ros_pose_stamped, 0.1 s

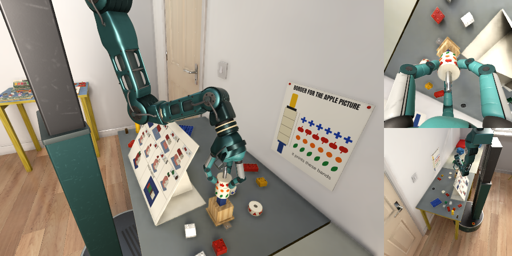R 219 -380 903, 0 0 -100, 6 100 0, 42, tips 0 -28 152, 26 15 152, -26 15 152. Base. Camera -137 -653 1304, 56 69 -47, 78 -62 2
pose: {position: {x: 0.2186, y: -0.3796, z: 0.9032}, orientation: {x: 0.029, y: 1.000, z: 0.000, w: 0.001}}
gripper: {position: 0.0418}
thumb: {thumb_x: 0.0000, thumb_y: -0.0276, thumb_z: 0.1518}
index: {index_x: 0.0258, index_y: 0.0149, index_z: 0.1519}
middle: {middle_x: -0.0262, middle_y: 0.0151, middle_z: 0.1519}
base: {forward: 0.0000, left: 0.0000, turn_left: 0.000}

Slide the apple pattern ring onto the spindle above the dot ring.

pose: {position: {x: 0.2187, y: -0.3795, z: 0.9032}, orientation: {x: 0.025, y: 1.000, z: 0.000, w: 0.001}}
gripper: {position: 0.0273}
thumb: {thumb_x: 0.0000, thumb_y: -0.0201, thumb_z: 0.1493}
index: {index_x: 0.0148, index_y: 0.0094, index_z: 0.1479}
middle: {middle_x: -0.0157, middle_y: 0.0096, middle_z: 0.1479}
